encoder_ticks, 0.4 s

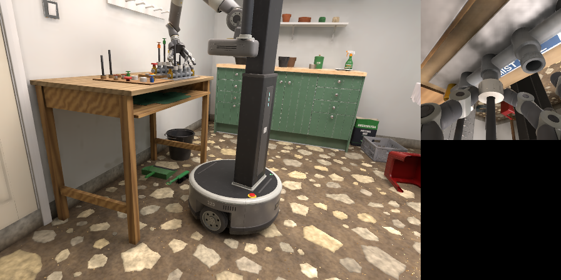R joints -16 50 -39 97 8 93 59, 503 -49 933, -43 26 -87, -57 -82 3, 31, tips 0 -28 175, 30 94 176, 0 26 177, -30 95 176. Torso joints 802. Base. Camera -606 1357 999, 48 -81 -32, -85 -52 5
1863,2616,1604,3154,2139,3102,2719,31,0,-28,175,30,94,176,0,26,177,-30,95,176,802,0,0,2048

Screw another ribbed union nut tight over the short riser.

1868,2606,1538,3240,2310,3088,2862,16,0,-14,171,30,94,176,0,4,171,-30,95,176,802,0,0,2048
